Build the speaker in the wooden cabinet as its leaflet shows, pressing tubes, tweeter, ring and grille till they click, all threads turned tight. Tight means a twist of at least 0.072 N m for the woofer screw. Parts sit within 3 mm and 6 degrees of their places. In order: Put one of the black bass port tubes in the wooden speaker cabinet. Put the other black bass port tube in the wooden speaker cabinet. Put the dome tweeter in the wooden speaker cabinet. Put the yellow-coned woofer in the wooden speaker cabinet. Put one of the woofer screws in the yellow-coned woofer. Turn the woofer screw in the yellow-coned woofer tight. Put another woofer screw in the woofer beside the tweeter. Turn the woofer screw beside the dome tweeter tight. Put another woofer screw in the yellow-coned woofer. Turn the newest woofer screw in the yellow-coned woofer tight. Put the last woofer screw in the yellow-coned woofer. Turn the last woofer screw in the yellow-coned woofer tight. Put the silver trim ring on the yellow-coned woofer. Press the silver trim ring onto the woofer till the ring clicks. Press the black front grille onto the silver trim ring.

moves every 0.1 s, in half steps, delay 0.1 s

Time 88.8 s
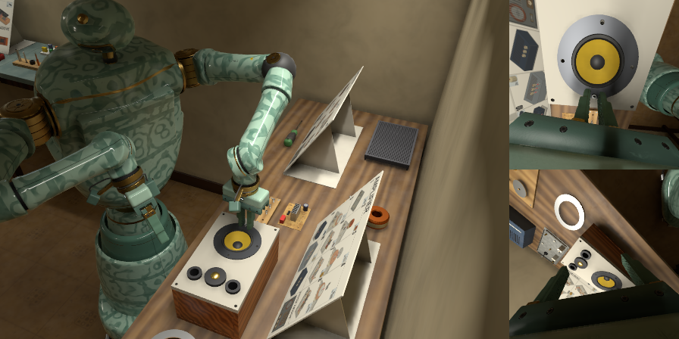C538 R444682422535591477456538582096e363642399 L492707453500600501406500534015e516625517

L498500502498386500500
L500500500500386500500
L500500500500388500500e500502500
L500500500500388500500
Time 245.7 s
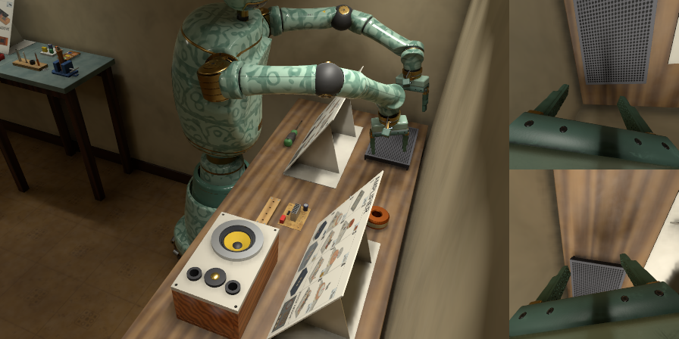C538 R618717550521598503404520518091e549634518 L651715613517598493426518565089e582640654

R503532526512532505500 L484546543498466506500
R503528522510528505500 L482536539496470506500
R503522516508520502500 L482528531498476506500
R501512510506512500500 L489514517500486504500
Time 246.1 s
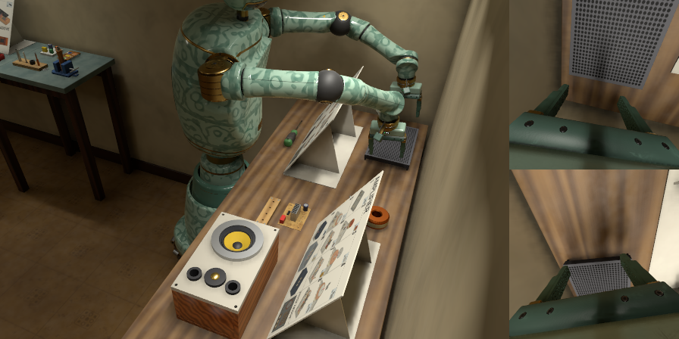C538 R619724556518598507410514540091e550641522 L648726622514599494412515545089e582644660

R498504502502504500500
hold
hold
hold
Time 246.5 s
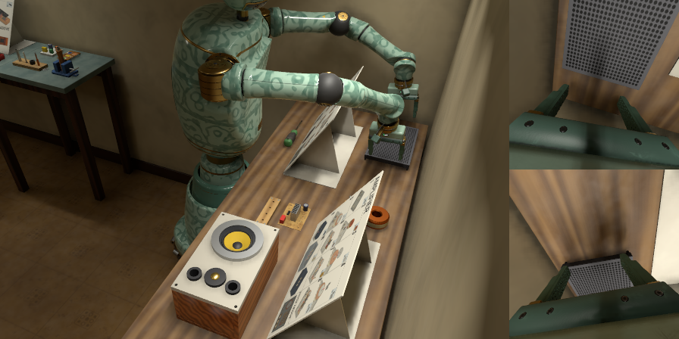C538 R619725556518598508411513543091e550641522 L647727624513599495410514542089e581644660

R500498500
hold
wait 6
R502512498498502496460 L492510494500500502460
R506524496497502490460 L487522489500500504460
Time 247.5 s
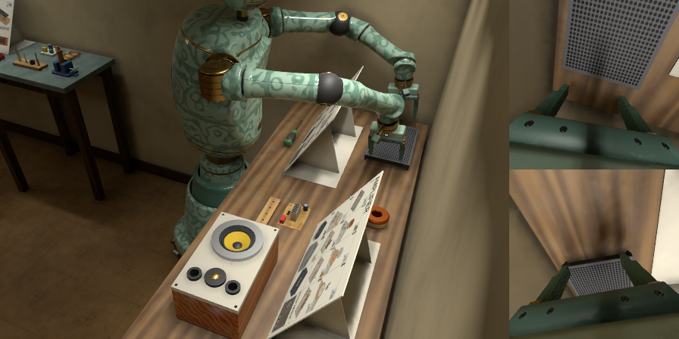C538 R619726556520598508411515544077e550642523 L647727623512599495410513542078e582644659

R504532498496502492460 L490532491500500502460
R502532498498500496479e498530500 L496536496500500500481
R500526500500500498500 L498530498
R500518500 L498522498
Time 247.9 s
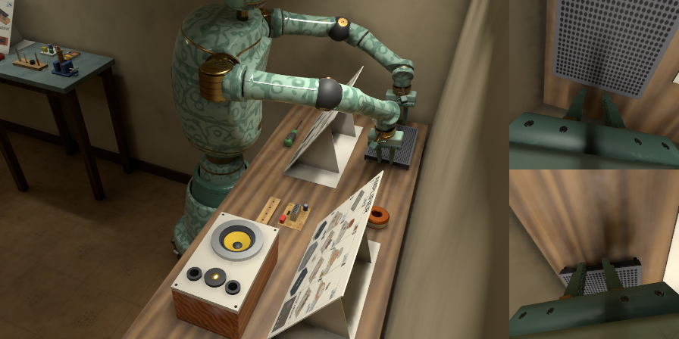C538 R620733556523597506412519544030e550647523 L645735622511599495410512542030e581649657

R502508504 L498510498
R502502506 L498502496
R502498508 L496498492
R501498510 L494498492
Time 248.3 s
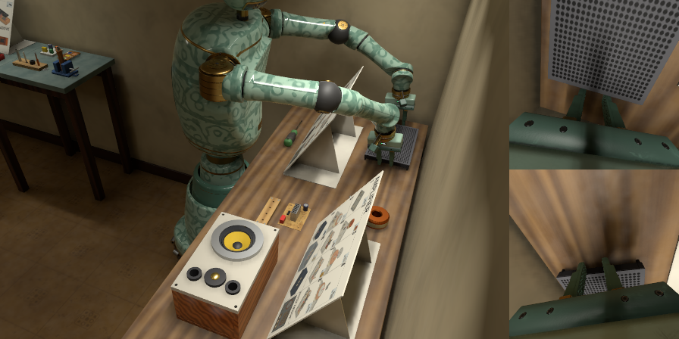C538 R621734557524597506412519544030e550649524 L645736621511599495410512542030e581651656

R503498512 L493498490
R503498514 L493498486
R503496514 L493498484
hold
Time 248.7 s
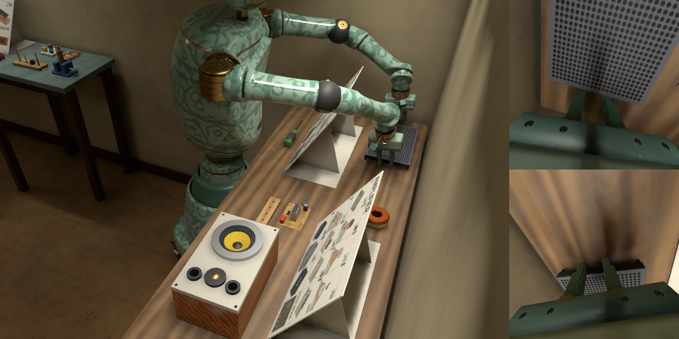C538 R621734557523597504412519544030e550649526 L645736621512599496410512542030e581650656

L491500483496500502500
hold
hold
R503488516 L493490484
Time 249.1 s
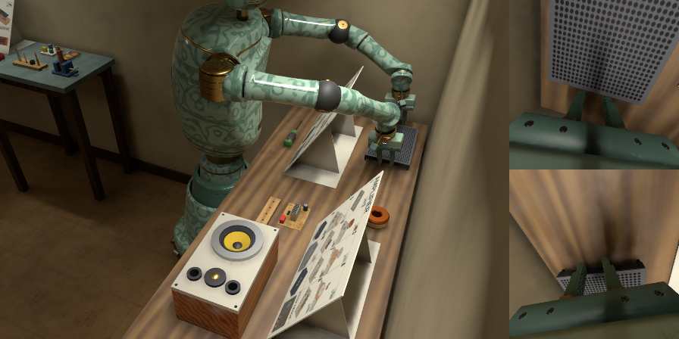C538 R621734557523597504412519543030e550649526 L645736621512599496410513542030e581650656

R501480514 L491482481
R498472500 L486474467
R493466480 L481470447
R488456455 L476460423
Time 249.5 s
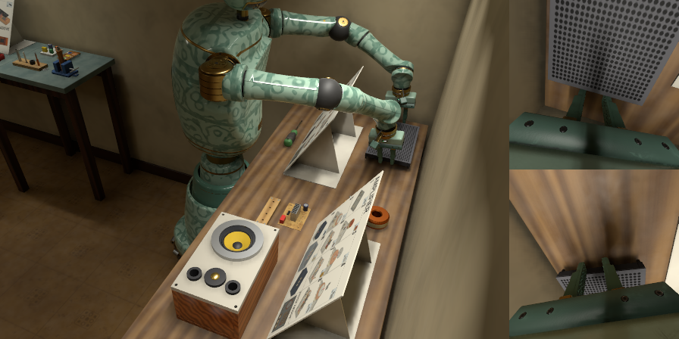C538 R620730553523597504412519543030e550644521 L644731617512599496410513542030e582646656

R483448439 L469452406
R479434443 L467438410
R476422459 L464426424
R477410473 L463416440
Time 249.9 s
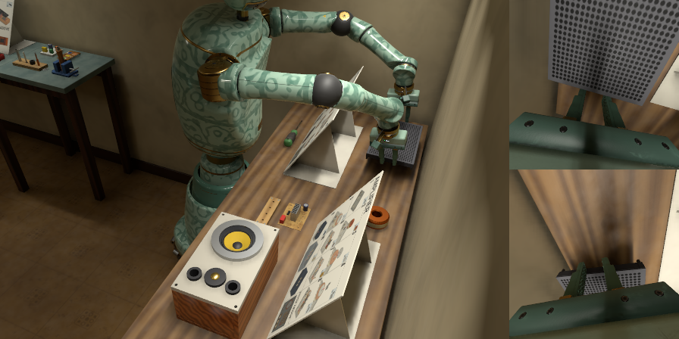C538 R615717538523597504412519544030e545632506 L640719603513599497410513542030e582637650

R477404481 L461408448494500504500
R477402485 L461406450
R479402487 L463406452
R479402487504500496500 L463404452
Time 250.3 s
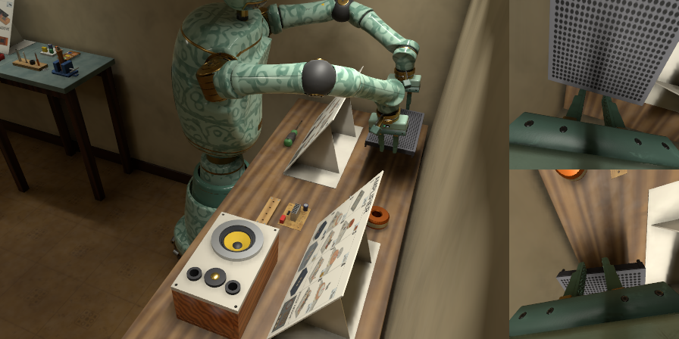C538 R609697531523597504412519544030e537618497 L634699596513599497410513542030e580624650

R477402487 L461404452
R477402487506500498500 L459404452
R479402485 L459406452494500504500
R479402485 L461406452
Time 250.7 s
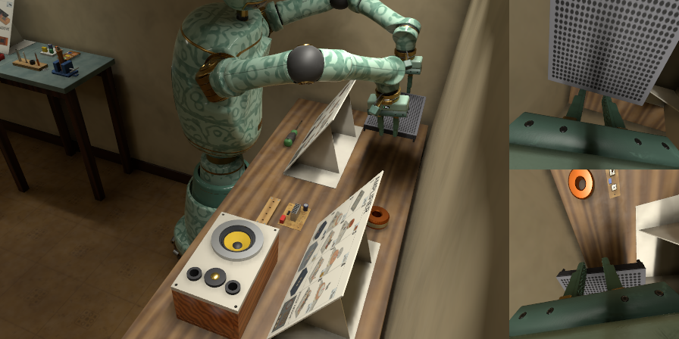C538 R603677524523597503412519544030e527607492 L628679589513599497410513542030e576612648

R479404487 L461408452
R480416491 L462418456
R486432497e472472497 L468434462
R496458506 L478462471
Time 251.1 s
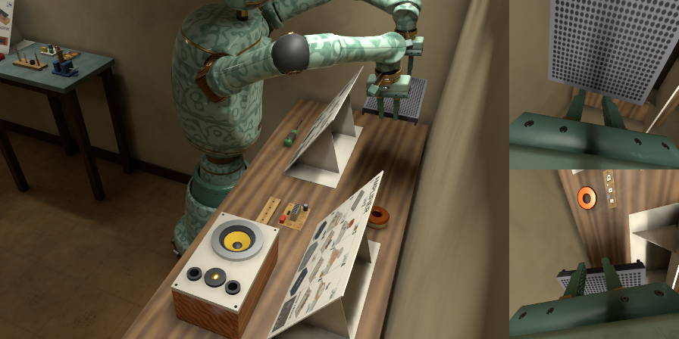C538 R598660518523597503412519544030e519599489 L623661583513599497410513542030e572604644

R501482514 L483486479
hold
R503494518506500496500
R503494518
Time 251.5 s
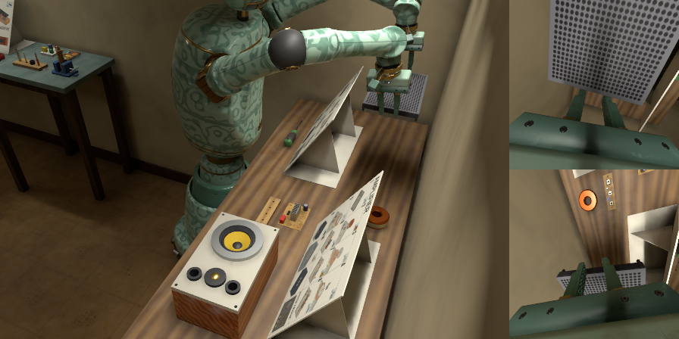C538 R598658518522597503412519544030e519599489 L623660583513599497410513542030e571604643

hold
hold
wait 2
B499498498
B498496496
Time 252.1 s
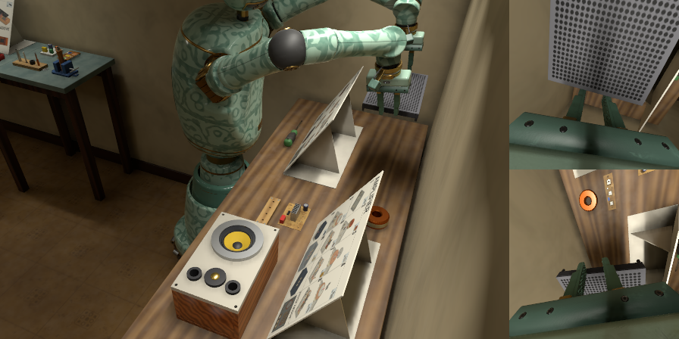C538 R597658518523597503412519544030e518599489 L623660583513599497410513542030e571604643

B498495495
R503494516 B498494493
B497493492
B497492491
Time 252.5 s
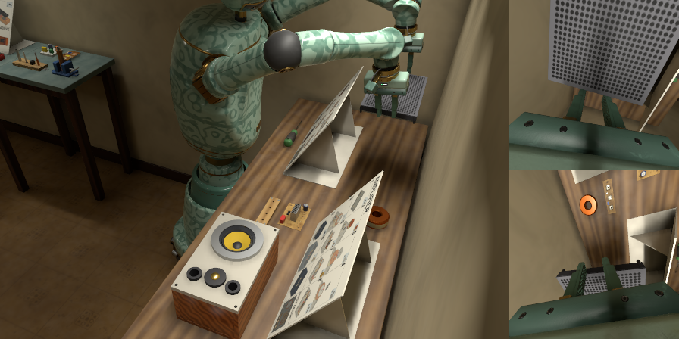C538 R594658513523597503413519545030e514599486 L621660578513599496411513544030e570604638

B497491490
B496491490
B496491490
B496491490
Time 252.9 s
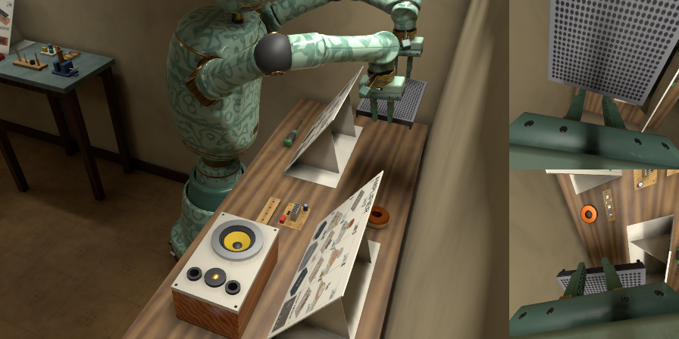C538 R589658506523597502414519548030e508599481 L617660570513599496412513546030e569604632

B497491491
B497491491
B497492492
B497494493
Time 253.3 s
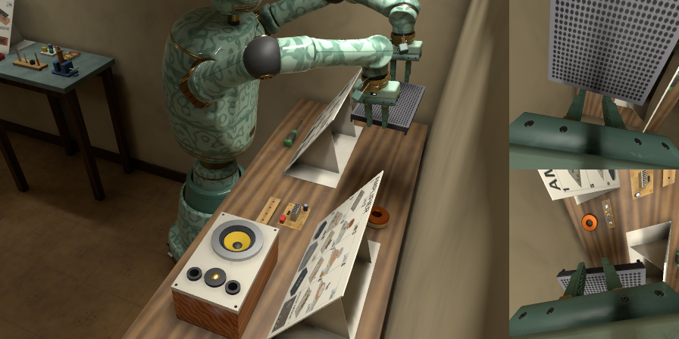C538 R584658499523597501416519550030e503599477 L614660562513599496414513549030e567604626

B498495494
B499496496
B499498498
B499499498
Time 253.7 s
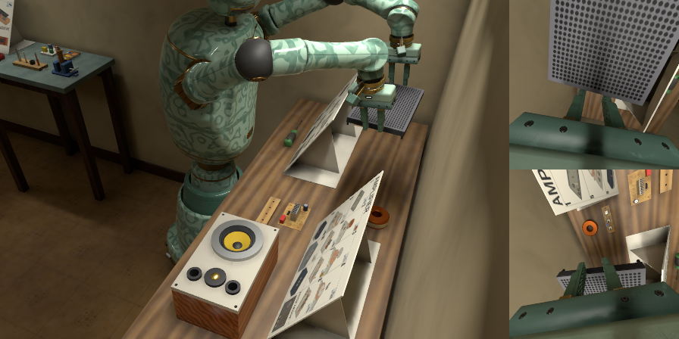C538 R581658496523597501416519551030e500599475 L612660558513599496414513550030e567604623

B498495494
B495487487
B492480478
B489473469
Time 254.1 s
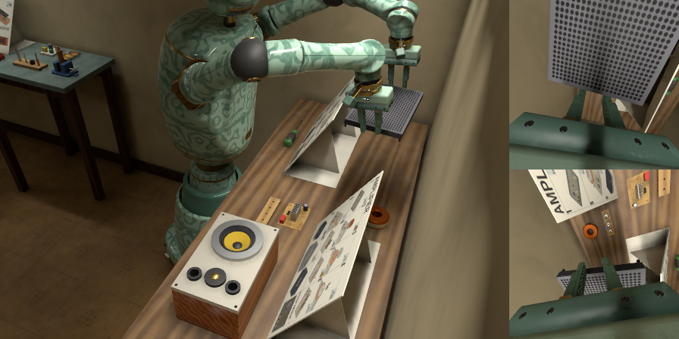C538 R576658490523597500418519554030e491599469 L609660551512599495416513552030e564604615

B485466463
B483461458
B482457453
B480455450
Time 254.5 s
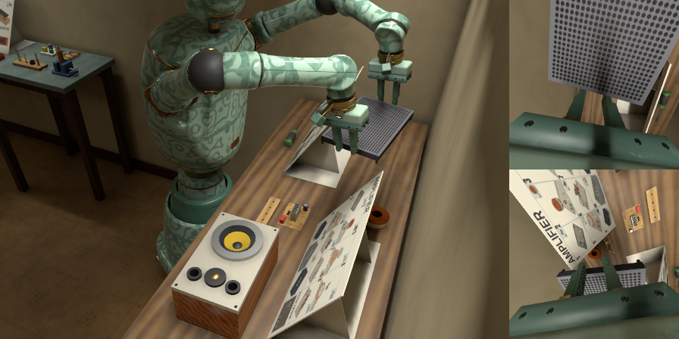C538 R551658464523597497425519563030e463599453 L591660521512599494423513562030e554604588

B480455450
B480456451
B481458454
B484462458
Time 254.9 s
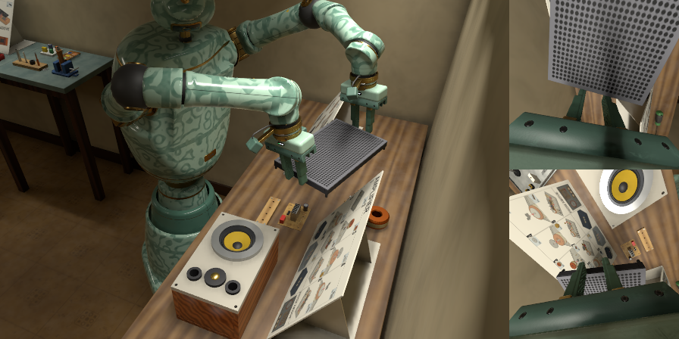C538 R515658436522597494435519574030e427599439 L563660487511599492433513573030e537604559

B486467464
B489474472
B493481480
B496489488
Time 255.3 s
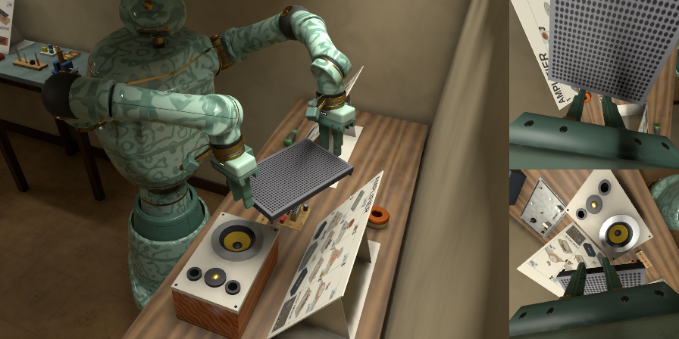C538 R489658421522597492443519580030e405599434 L542660467510599491441513579030e525604543

hold
hold
hold
hold
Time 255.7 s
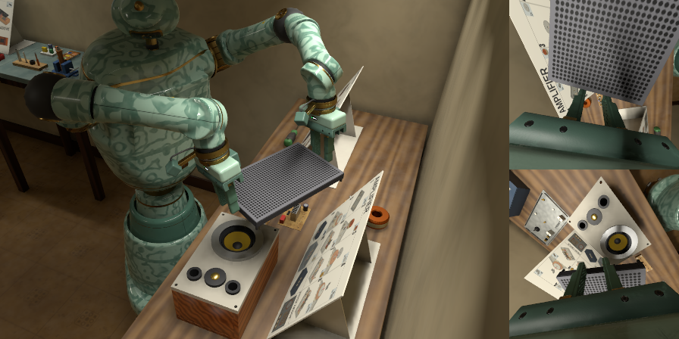C538 R486658420521597492444519581030e403599433 L540660464510599491442513580030e524604542

hold
hold
hold
R502512500504492494500 L458516490498494506500
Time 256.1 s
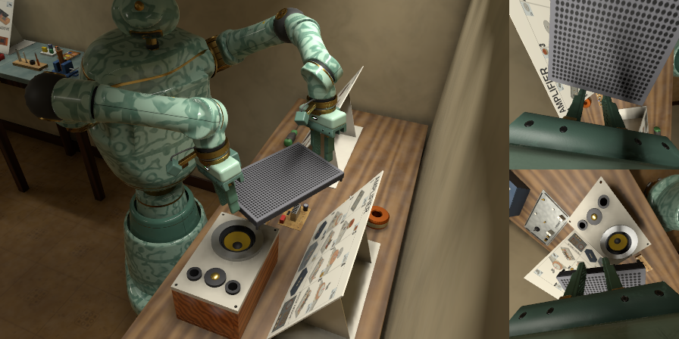C538 R486658420521597492444519581030e403599433 L540660464510599491442513580030e524604542

R491530483504484494500 L433536486498486506500
R484546469506478492500 L413550481498478506500
R482554465506474492500 L403558481496474506500
R482558467504472492500 L397562478496472506500
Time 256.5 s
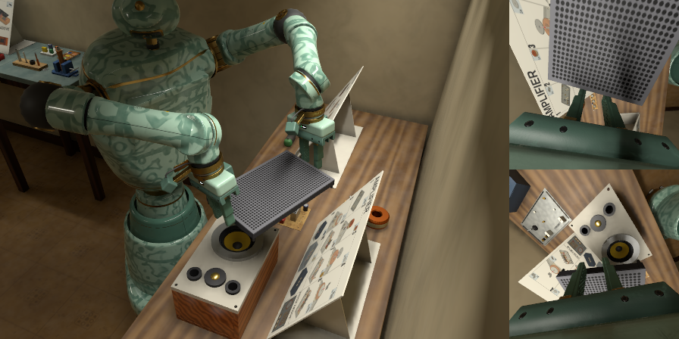C538 R481667412522597495434518573030e399606428 L529668463511599493432513572030e524605540

R482558469504472494500 L393562476496472506500
R484558471506472494500e477560473 L391562474496470506500
R485558475508472492500e481560475 L391562470496470506500
R485560479508472492500 L394560466494472506500
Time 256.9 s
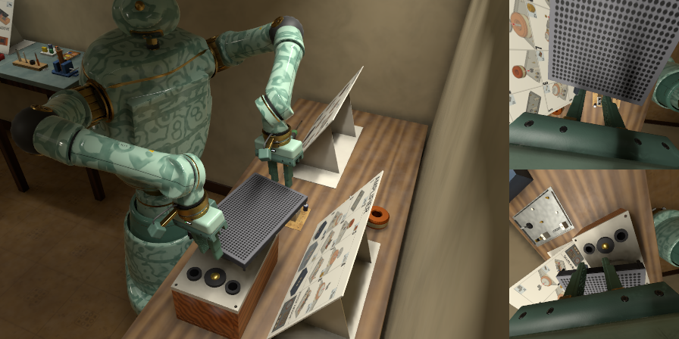C538 R474681400522598499419518556030e394617422 L510683462512599496418513555030e518609532

R489560487508474492500 L400560467492474506500
R498558502508482494500 L425558472492480504500
R507550516510490495500 L455550476492490504500
R513530527 L475528477
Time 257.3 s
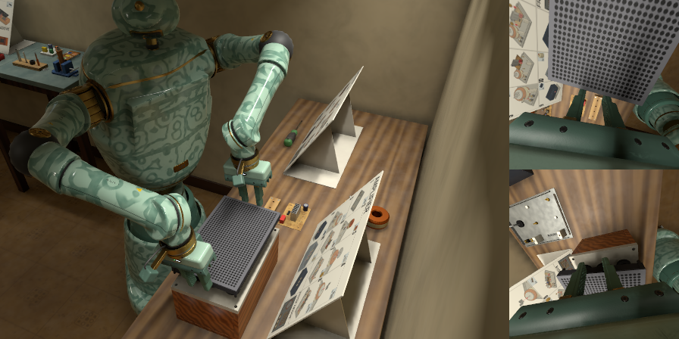C538 R469694392522598502411519541030e394625420 L495696459513599498410513541030e513615524

hold
hold
hold
R514498533 L487496479
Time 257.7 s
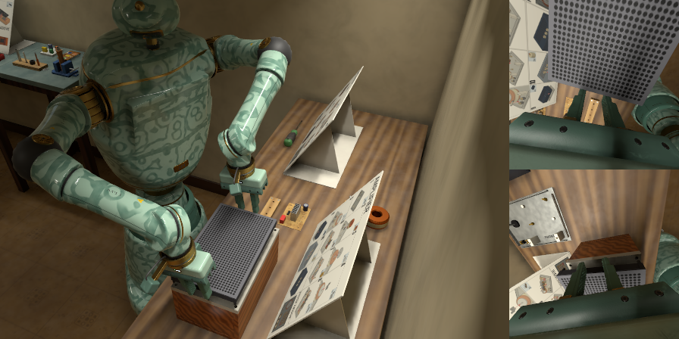C538 R469697391522598502411519540030e394625420 L494699459513599498409512540030e513616523

hold
hold
hold
R514502535 L489496483
R514506535 L491498489
